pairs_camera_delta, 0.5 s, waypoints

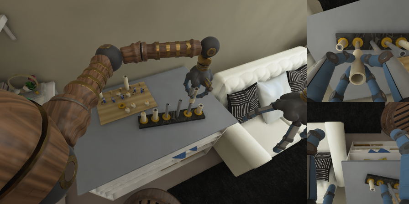R 519 103 598, 1 63 78, -93 -28 25, 195, tips 0 -110 179, 109 0 179, 0 109 179, -109 0 179. L 232 -47 791, 0 64 77, -58 63 -52, 25, tips 0 22 178, 23 0 179, 0 -22 178, -22 0 179. Base. Head 22 50. Camera 806, 0 -64 -77

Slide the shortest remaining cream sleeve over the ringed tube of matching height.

R: position x=+0 y=+0 z=+0 ring ring_x=+0 ring_y=+0 ring_z=+0 | L: position x=+1 y=+39 z=+48 grip=-15 thumb thumb_x=+0 thumb_y=-12 thumb_z=-6 index index_x=-18 index_y=+0 index_z=-10 middle middle_x=+0 middle_y=+16 middle_z=-9 ring ring_x=+18 ring_y=+1 ring_z=-10 | base forward=+0 left=+0 turn_left=+0.0
